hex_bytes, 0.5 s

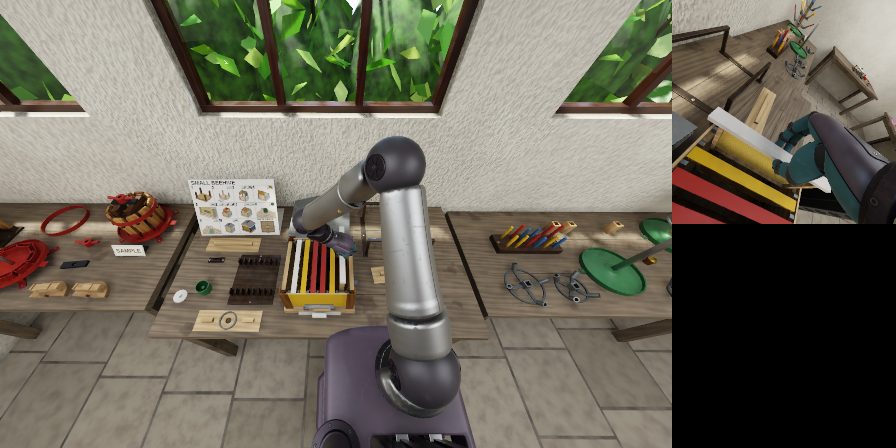R 25 721 430, 1 100 0, 100 -1 1, 15, tips 15 31 124, 24 61 125, 6 61 125, -10 42 56, -22 42 51. Base. Head 0 52. Camera 1760, 0 79 61, 100 0 0

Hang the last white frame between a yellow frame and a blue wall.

7D9802AD37F3843806FFC800800800800800800800800800800800800800800800800800800800800
